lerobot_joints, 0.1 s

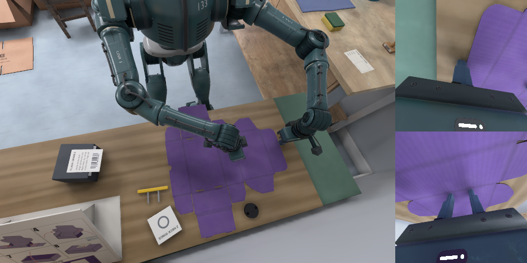R joints 79 -1 -84 57 91 -67 -33, 536 127 790, 2 44 -90, -100 5 0, 35. L joints 81 47 -84 75 84 -87 25, 546 324 784, 0 1 -100, -5 -100 -1, 0. Torso joints 266. Base. Camera 684 -130 1463, -35 17 -92, 25 97 8
{"right_j1.pos": 78.9, "right_j2.pos": -0.8, "right_j3.pos": -83.6, "right_j4.pos": 57.2, "right_j5.pos": 90.7, "right_j6.pos": -67.3, "right_j7.pos": -32.8, "right_grip.pos": 32, "left_j1.pos": 80.9, "left_j2.pos": 47.5, "left_j3.pos": -84.5, "left_j4.pos": 75.2, "left_j5.pos": 84.1, "left_j6.pos": -87.4, "left_j7.pos": 24.7, "left_grip.pos": 0, "t1.pos": 265.9, "forward.pos": 0.0, "left.pos": 0.0, "turn_left.pos": 0.0}

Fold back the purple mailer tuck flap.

{"right_j1.pos": 78.2, "right_j2.pos": -1.4, "right_j3.pos": -83.9, "right_j4.pos": 56.0, "right_j5.pos": 90.6, "right_j6.pos": -67.0, "right_j7.pos": -33.4, "right_grip.pos": 32, "left_j1.pos": 80.6, "left_j2.pos": 46.3, "left_j3.pos": -84.5, "left_j4.pos": 75.1, "left_j5.pos": 84.1, "left_j6.pos": -87.3, "left_j7.pos": 25.7, "left_grip.pos": 0, "t1.pos": 265.1, "forward.pos": 0.1, "left.pos": 0.0, "turn_left.pos": 0.0}
